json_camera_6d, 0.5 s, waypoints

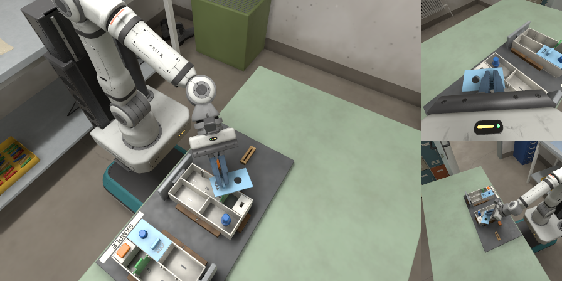R 28 98 658, 24 97 9, -96 25 -11, 7. Camera 722, -4 -55 -83
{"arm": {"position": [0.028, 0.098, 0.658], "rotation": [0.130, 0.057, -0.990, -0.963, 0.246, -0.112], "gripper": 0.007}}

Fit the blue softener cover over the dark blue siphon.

{"arm": {"position": [0.014, 0.122, 0.635], "rotation": [-0.179, 0.064, -0.982, -0.970, -0.176, 0.165], "gripper": 0.000}}
